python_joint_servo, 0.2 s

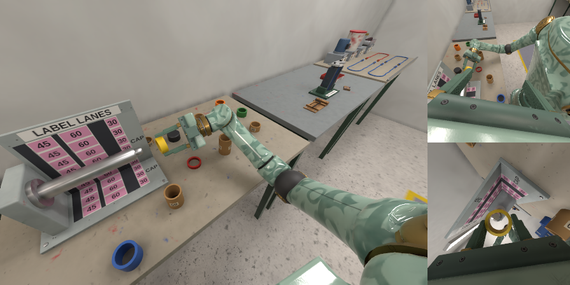R joints 50 17 -24 85 -107 89 41, 559 -25 117, 0 98 -21, -62 -16 -77, 52. L joints 74 57 -6 131 -84 102 -46, 329 170 366, 11 -85 -52, -98 0 -21, 110. Torso joints 250. Base. Camera 180 -32 449, 67 -29 -68, -40 -92 0
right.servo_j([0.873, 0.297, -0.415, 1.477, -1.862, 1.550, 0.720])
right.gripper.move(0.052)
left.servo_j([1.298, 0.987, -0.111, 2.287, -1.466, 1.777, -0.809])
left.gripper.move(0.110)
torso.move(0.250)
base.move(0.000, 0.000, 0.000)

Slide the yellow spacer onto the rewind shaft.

right.servo_j([0.871, 0.254, -0.424, 1.460, -1.862, 1.516, 0.721])
right.gripper.move(0.041)
